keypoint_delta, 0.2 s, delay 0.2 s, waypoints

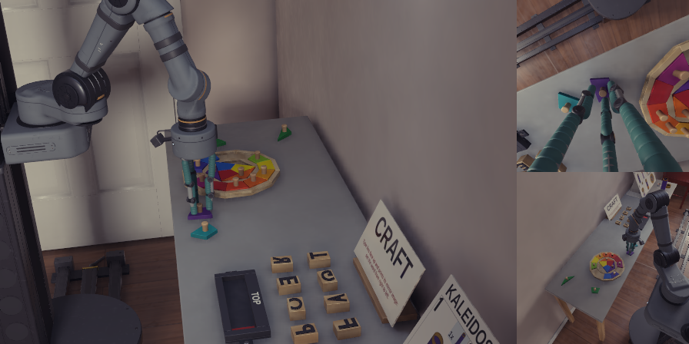R -175 842 1539, 0 100 0, -48 0 88, 29. Base. Camera 872, -2 44 90, 100 4 0

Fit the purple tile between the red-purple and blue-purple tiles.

R499507500498501507505501495 B500499500
